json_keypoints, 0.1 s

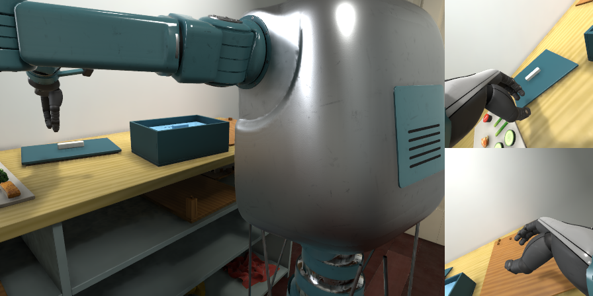R 536 -327 1012, 34 83 -44, 93 -38 0, 48, tips 15 15 124, 24 79 125, 6 78 125. L 542 456 921, 4 1 -100, -100 -4 -4, 28, tips 15 -25 124, 24 -68 126, 6 -69 125. Base. Camera -301 515 1068, 79 -56 -27, -57 -82 2
{"right": {"points": [495.9, -426.7, 1063.8, 504.7, -313.7, 1011.5, 568.1, -339.4, 1011.5], "thumb": [15.4, 15.1, 124.2], "index": [23.9, 78.6, 125.4], "middle": [6.4, 78.3, 125.1]}, "left": {"points": [537.1, 454.9, 1040.9, 518.0, 454.9, 919.9, 566.3, 456.9, 922.0], "thumb": [15.5, -25.2, 124.4], "index": [23.6, -68.4, 125.6], "middle": [6.4, -68.6, 125.4]}, "base": [0.0, 0.0, 0.000]}

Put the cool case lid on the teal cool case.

{"right": {"points": [496.0, -426.8, 1063.6, 504.9, -313.9, 1011.4, 568.1, -339.4, 1011.4], "thumb": [15.7, 14.4, 124.1], "middle": [6.4, 78.5, 125.2]}, "left": {"points": [591.1, 437.3, 1032.7, 572.8, 437.6, 911.7, 621.0, 438.7, 914.1], "thumb": [15.4, -25.3, 124.4], "middle": [6.4, -68.7, 125.4]}, "base": [0.2, -0.2, 0.000]}
